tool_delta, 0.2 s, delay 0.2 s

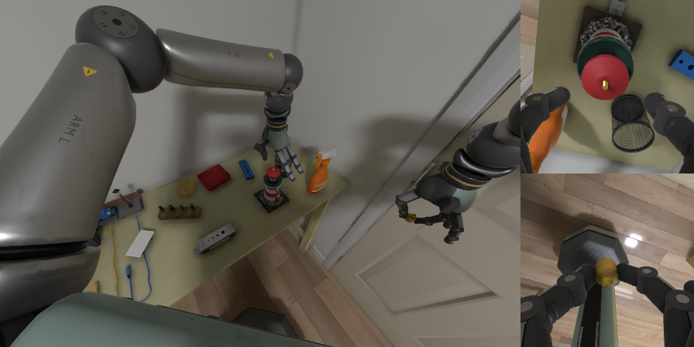R 398 407 233, 0 100 0, 85 0 -53, 13, tips 0 -17 144, 23 79 145, 0 14 145, -23 77 145. L 47 422 461, 0 100 1, -73 0 69, 64, tips 0 42 144, 23 -100 132, 0 -40 146, -23 -99 132. Base. Head 10 46. Camera 641, 0 72 69, 100 0 0

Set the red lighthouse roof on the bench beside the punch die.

R500500500500500500487t500516493i500500500m500476488r500500500 L501497533500500500488t500493500i500497497m500507500r500497497 B500500500 E499500
